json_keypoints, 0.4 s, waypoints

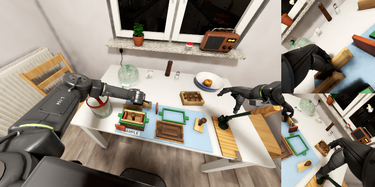R 490 -313 314, 0 0 -100, 94 34 0, 81, tips 13 -11 103, 20 89 104, 5 90 105, -8 34 55, -18 33 50. L 579 102 77, 1 0 -100, -100 1 -1, 7, tips 13 -29 105, 17 -50 106, 3 -49 106, -8 -34 56, -18 -33 50. Base. Camera 131 16 691, 65 15 -75, 22 -98 0
{"right": {"points": [489.7, -312.9, 433.8, 442.5, -330.5, 313.8, 537.0, -296.0, 313.8], "thumb": [12.7, -10.6, 103.2], "index": [19.9, 88.9, 104.3], "middle": [5.3, 89.6, 105.3], "ring": [-8.2, 33.7, 55.4], "little": [-18.3, 32.9, 50.3]}, "left": {"points": [578.5, 102.0, 196.9, 565.6, 102.2, 76.8, 592.8, 102.0, 77.0], "thumb": [12.8, -29.5, 104.9], "index": [17.3, -49.7, 106.0], "middle": [2.7, -48.9, 105.7], "ring": [-8.4, -33.5, 55.9], "little": [-17.6, -32.5, 49.8]}, "base": [0.0, 0.0, 0.000]}

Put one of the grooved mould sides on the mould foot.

{"right": {"points": [489.8, -312.7, 433.7, 442.6, -330.3, 313.8, 537.1, -295.9, 313.7], "thumb": [12.5, -10.3, 103.3], "ring": [-8.0, 33.6, 56.0], "little": [-18.1, 32.9, 50.2]}, "left": {"points": [577.8, 99.9, 249.1, 568.4, 100.0, 129.0, 588.4, 99.9, 129.1], "thumb": [13.7, -43.0, 100.1], "index": [16.9, -41.7, 103.5], "middle": [3.2, -43.7, 103.6], "ring": [-8.5, -33.6, 56.3], "little": [-18.0, -32.0, 50.5]}, "base": [0.0, -0.2, 0.000]}
